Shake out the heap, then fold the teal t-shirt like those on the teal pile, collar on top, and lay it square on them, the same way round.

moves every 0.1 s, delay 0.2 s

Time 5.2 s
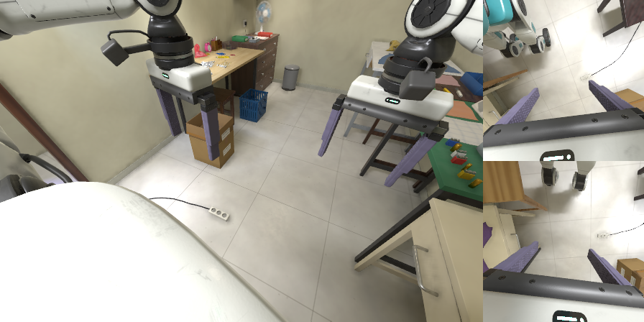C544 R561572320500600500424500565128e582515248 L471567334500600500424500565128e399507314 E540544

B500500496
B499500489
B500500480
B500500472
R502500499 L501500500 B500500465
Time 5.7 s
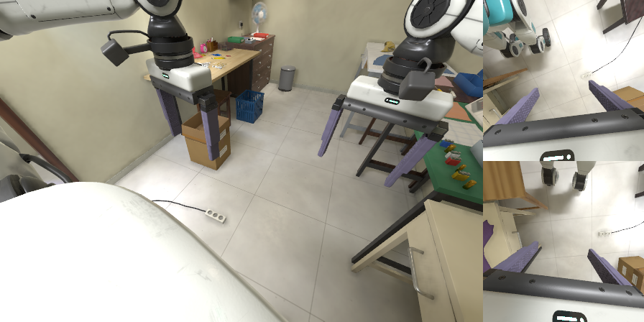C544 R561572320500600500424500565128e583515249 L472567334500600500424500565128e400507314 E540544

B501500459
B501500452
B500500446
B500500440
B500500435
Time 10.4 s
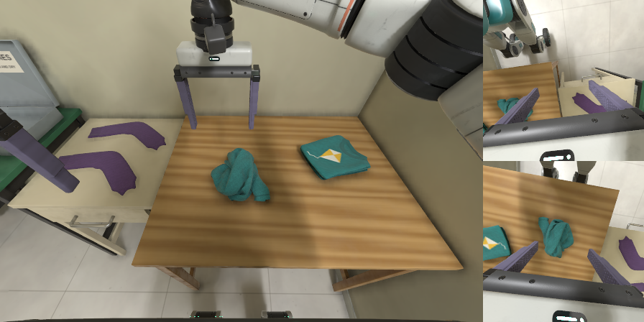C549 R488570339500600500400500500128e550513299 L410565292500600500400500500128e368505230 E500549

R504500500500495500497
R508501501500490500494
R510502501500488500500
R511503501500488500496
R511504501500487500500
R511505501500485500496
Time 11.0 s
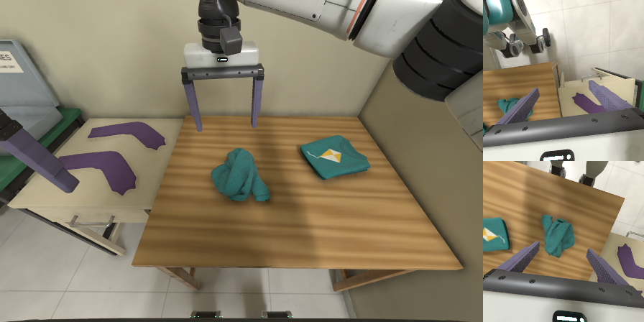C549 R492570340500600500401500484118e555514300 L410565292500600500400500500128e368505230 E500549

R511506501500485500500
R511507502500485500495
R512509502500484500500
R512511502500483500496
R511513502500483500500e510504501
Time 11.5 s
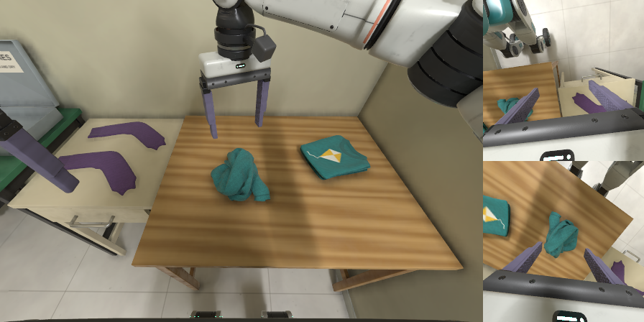C549 R499575340500600500412500453105e561517301 L410565292500600500400500500128e368505230 E500549

R511514501500482500495
R511515502500482500500
R510517502500482499495
R510517502500482499500
R509518502500482500496
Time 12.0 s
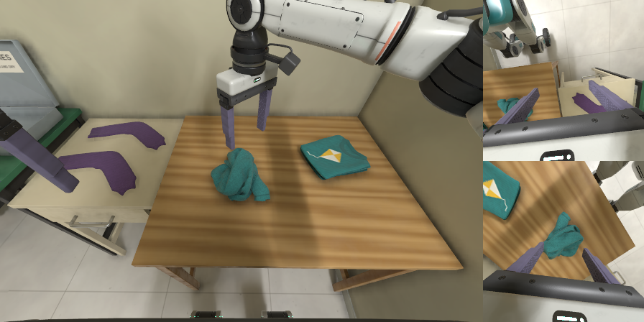C549 R504582341500600500430500428095e567521301 L410565292500600500400500500128e368505230 E500549

R509519503500482500500
R509520503500482500495
R507520502500483500500
R507520502500483500495
R506520503500483500500e504507500
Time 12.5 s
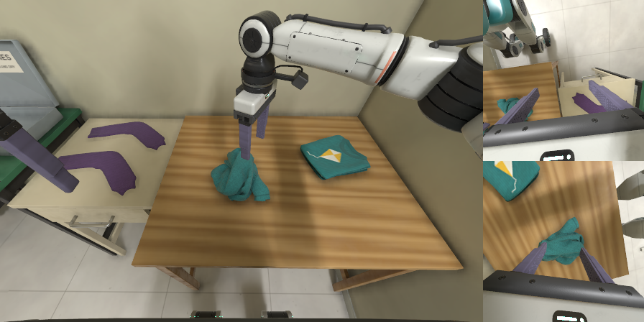C549 R509593343500600500458500409086e572528301 L410565292500600500400500500128e368505230 E500549

R506521503500483500494
R506521503500484500500
R505522502500484500492
R504524502500485500500
R504526503500485500494
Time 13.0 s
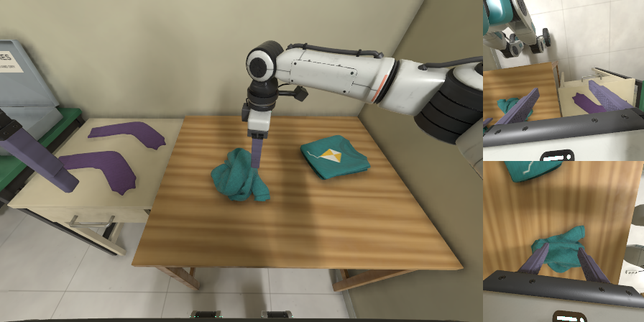C549 R512604344500600500489500401067e574533302 L410565292500600500400500500128e368505230 E500549

R503528503501486500500
R503528502501487500494
R502526502500488500500
R502523502500490500500
R501514501500494500500
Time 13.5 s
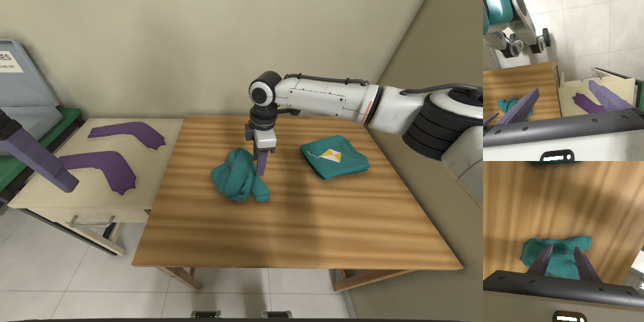C549 R514619345500600500515500401055e573541301 L410565292500600500400500500128e368505230 E500549

R500504501
hold
R500500500
R500501498500500500496e501496500
R503503492500499500500
R505506485500497500491
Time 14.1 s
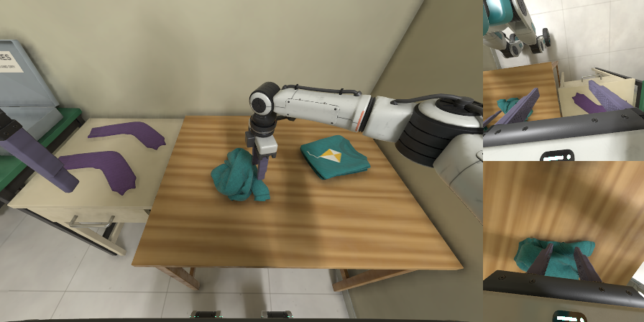C549 R514623346500600500520500402055e573542301 L410565292500600500400500500128e368505230 E500549

R505511483500497500500
R504515486500497500500
R502517492
R501517496500499500500
R500511499
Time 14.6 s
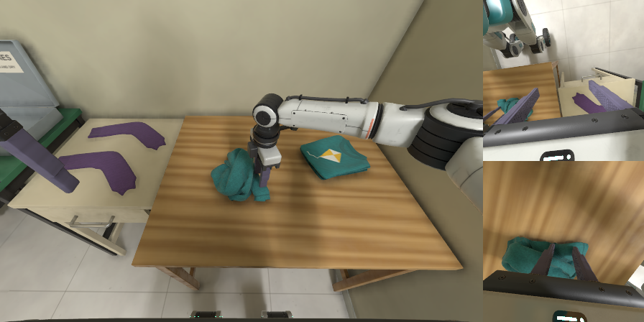C549 R516628339500600500525500403046e578545300 L410565292500600500400500500128e368505230 E500549

hold
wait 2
R501501500
R501503500
R500505500
R500506500
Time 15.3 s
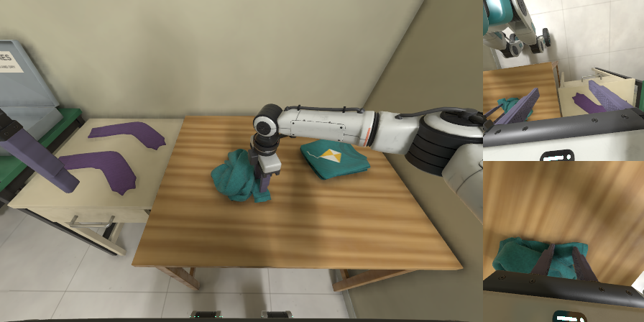C549 R516632338500600500526500403046e578547300 L410565292500600500400500500128e368505230 E500549

R500506500
R500506499
R500500500
hold
hold
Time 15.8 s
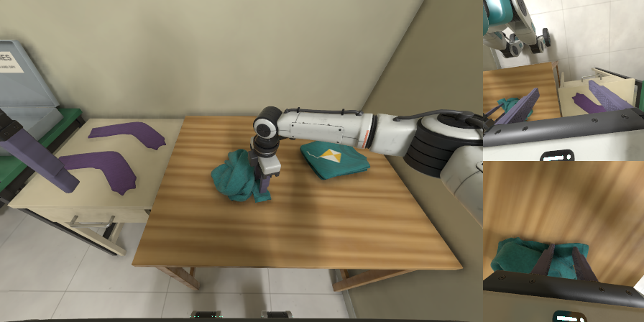C549 R516633339500600501526501403046e578548300 L410565292500600500400500500128e368506231 E500549

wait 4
R500502499
hold
R500503499
R500503499499500500493
hold
hold
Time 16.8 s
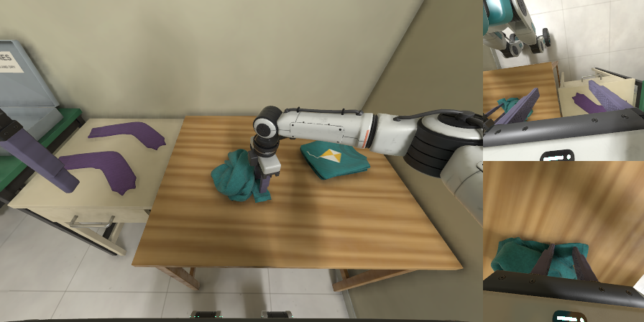C549 R516633338500600501525501403046e578548300 L410565292500600500400500500128e368505230 E500549

R500503499500500500504
hold
R501503499
R501503499499500499493
hold
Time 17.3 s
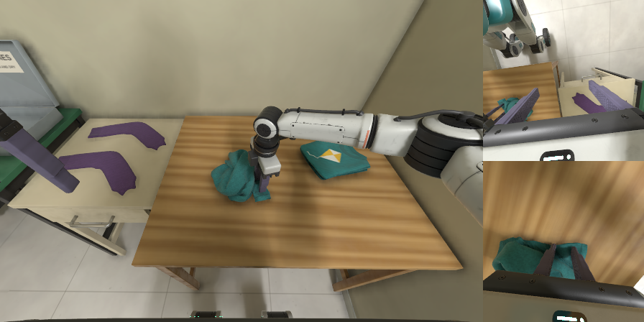C549 R516633338500600501525501403040e578548300 L410565292500600500400500500128e368505231 E500549

hold
R501504499
R501504499499500500493
hold
R501503499499500500493
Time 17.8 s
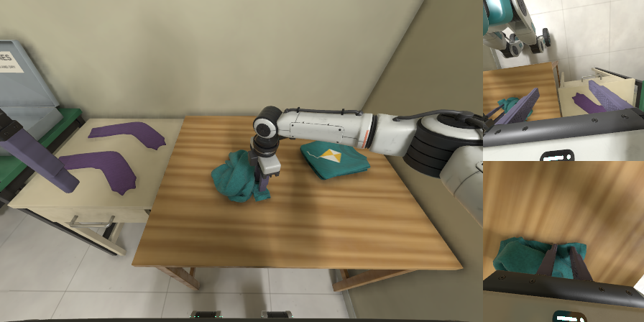C549 R516633339500600501525501403027e578548300 L410565292500600500400500500128e368505231 E500549

hold
R501504498500500499493
hold
R500503499499499500494
hold
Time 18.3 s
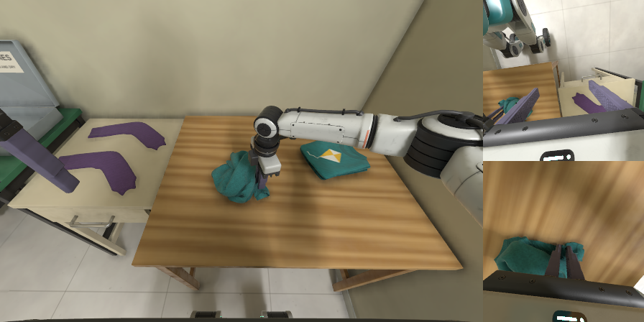C549 R516633339500600501525501403014e578548300 L410565292500600500400500500128e368505231 E500549

hold
hold
hold
hold
hold
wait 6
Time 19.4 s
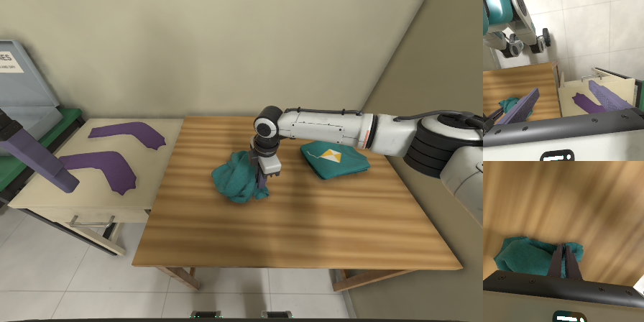C549 R516633339499600500526500403008e578548300 L410565292500600500400500500128e368505231 E500549

R501503499
hold
hold
hold
hold
hold
hold
hold
R500504499
hold
hold
hold
R501503499
hold
hold
hold
R500504499
hold
hold
hold
hold
hold
hold
R501503499
hold
hold
R500504499
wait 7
R501503499
hold
hold
R500504499
hold
hold
hold
R501503499
hold
hold
R500493499500499499500
R500482499500498499500
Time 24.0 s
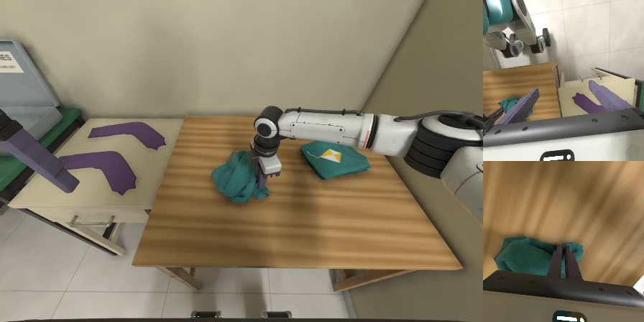C549 R516633338499600500526500403008e578548300 L410565292500600500400500500128e368505230 E500549

R499473500500497499500
R499469500500497500500
R499467499499497500500
R499466500499497500500
R499467500500496499500e500480501
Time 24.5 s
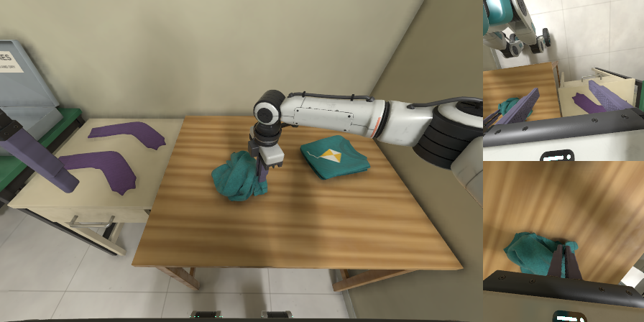C549 R516618338500600500531500405008e580541300 L410565292500600500400500500128e368505230 E500549

R499469500500496499500
R499471500500497500500
R499476500500498500500
R500486500
R500496500499499500500
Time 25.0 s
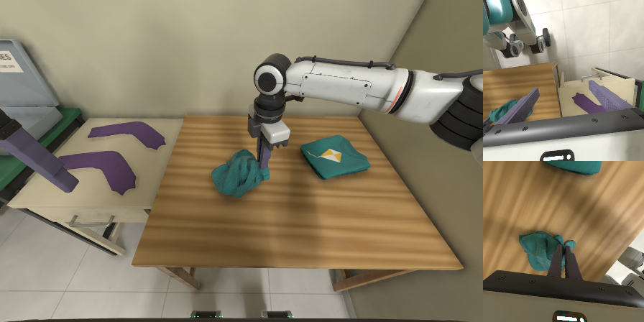C549 R515603338501600501536500407008e580533300 L410565292500600500400500500128e368505230 E500549

R500500500
R500501500500500500500
hold
R500500500
hold
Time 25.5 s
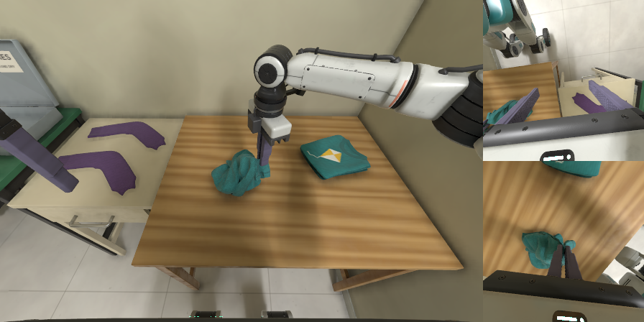C549 R515602338501600500537500407008e580532300 L410565292500600500400500500128e368505230 E500549

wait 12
R498487501502496501500
R497474503504492501500
R497466503506490501500
R497464503506489501500e506480496
R496461504506488502500
R495460504506487502500
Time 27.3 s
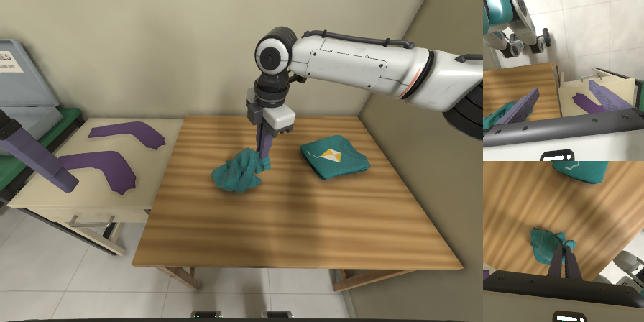C549 R514591339499600507548507412008e581526299 L410565292500600500400500500128e368505230 E500549

R496458503507487502500
R497456504508487502500
R498455504509486501500e505479493
R499455505510486500500e505478492
R499455505512487499500
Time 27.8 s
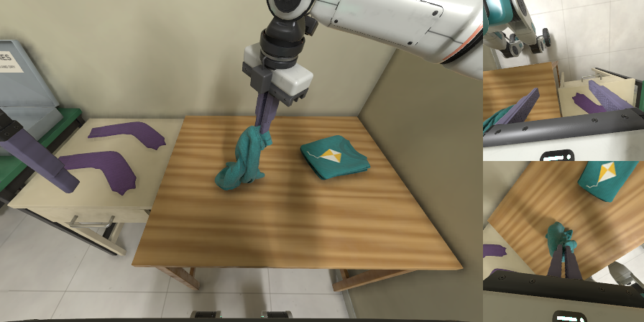C549 R512568341492598519567520428008e584516296 L410565292500600500400500500128e368506230 E500549

R499455505513487499500
R499454506514487499500
R499455506514487499500
R499456505513487499500e506483490
R499457504513488499500
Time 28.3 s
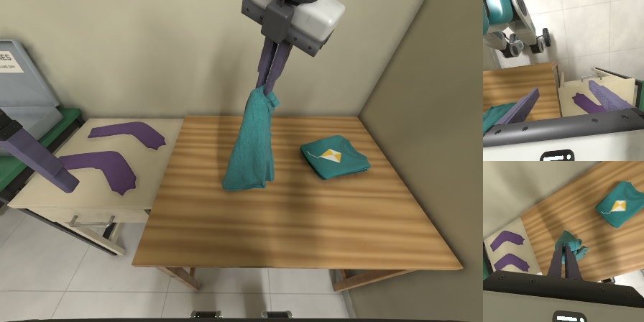C549 R511543344486591539583532454008e587506292 L410565292500600500400500500128e368505230 E500549

R498458504513489499500
R498461504512489499500
R499463504511489499500
R499466504510490499500
R499469503510491499500
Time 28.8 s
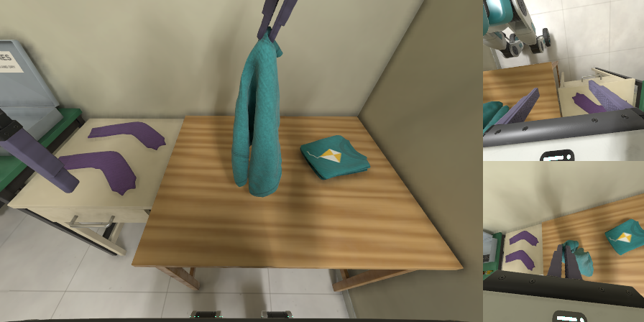C549 R511520346478580556591538482008e590500287 L410565292500600500400500500128e368505230 E500549

R498473503509492499500
R499484502505495500500
R499494500502498500500
R500500500
hold
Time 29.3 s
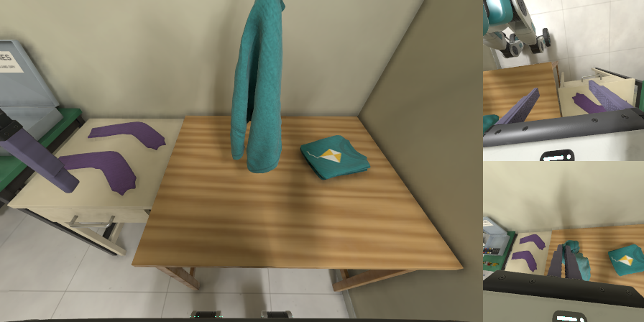C549 R510507348471572563592538500008e591498286 L410565292500600500400500500128e368505230 E500549

hold
hold
hold
hold
hold
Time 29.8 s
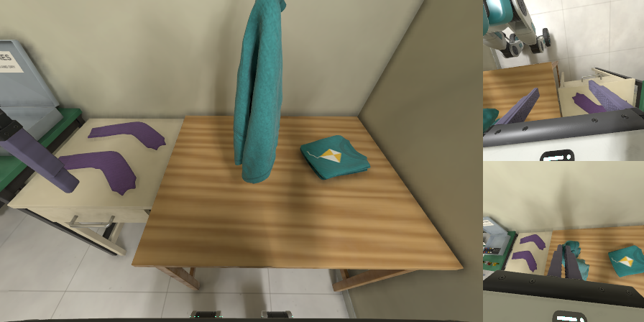C549 R510507348471572563593538500008e591498286 L410565292500600500400500500128e368505230 E500549

hold
hold
hold
hold
hold
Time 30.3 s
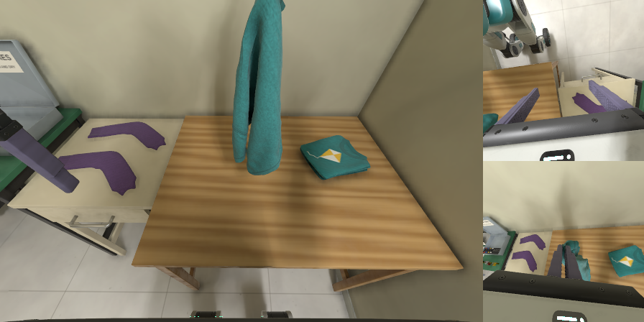C549 R510507348471572563593538500008e591498286 L410565292500600500400500500128e368505230 E500549

hold
hold
hold
hold
hold
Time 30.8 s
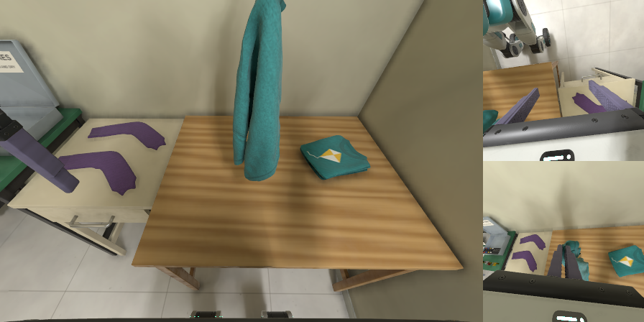C549 R510507348471572563593538500008e591498286 L410565292500600500400500500128e368505230 E500549

hold
hold
hold
hold
hold
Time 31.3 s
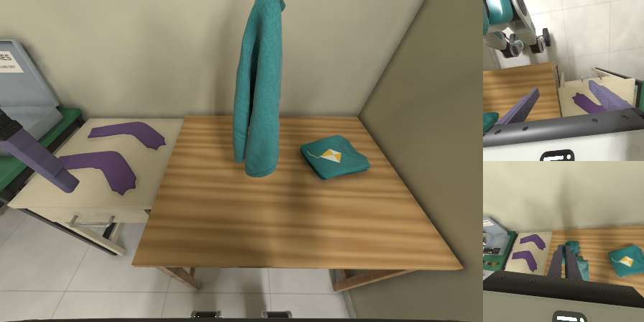C549 R510507348471572563593538500008e591498286 L410565292500600500400500500128e368505230 E500549

hold
hold
hold
hold
hold
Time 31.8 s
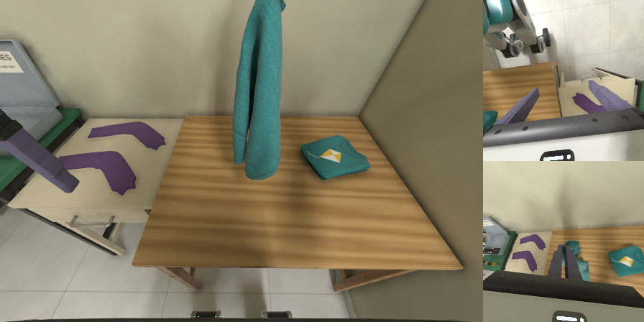C549 R510507348471572563593538500008e591498286 L410565292500600500400500500128e368505230 E500549

hold
hold
hold
hold
hold
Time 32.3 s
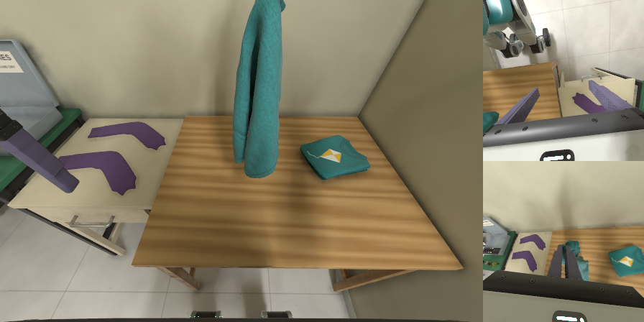C549 R510507348471572563593538500008e591498286 L410565292500600500400500500128e368505230 E500549

hold
hold
hold
hold
hold
